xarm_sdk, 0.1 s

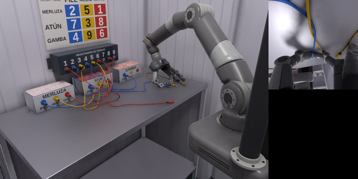R 583 -139 8, -46 -6 -88, -9 -99 12, 4, tips 0 -16 158, 30 115 165, 0 12 160, -30 109 169. Base. Camera -266 682 475, 76 -52 -39, -58 -82 -2
arm.set_servo_cartesian([582.8, -139.0, 8.3, 172.4, 26.8, -8.7])
arm.set_gripper_position(24)
arm.move_thumb(0.0, -16.0, 157.9)
arm.move_index(30.3, 115.3, 165.1)
arm.move_middle(0.0, 11.6, 160.1)
arm.move_ring(-30.3, 108.5, 169.3)
base.move(0.0, 0.0, 0.0)

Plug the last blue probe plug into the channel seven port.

arm.set_servo_cartesian([583.8, -139.5, 17.1, 172.7, 26.9, -8.6])
arm.set_gripper_position(0)
arm.move_thumb(0.0, -8.0, 153.9)
arm.move_index(30.3, 114.8, 165.5)
arm.move_middle(0.0, -0.4, 153.1)
arm.move_ring(-30.3, 107.3, 170.0)
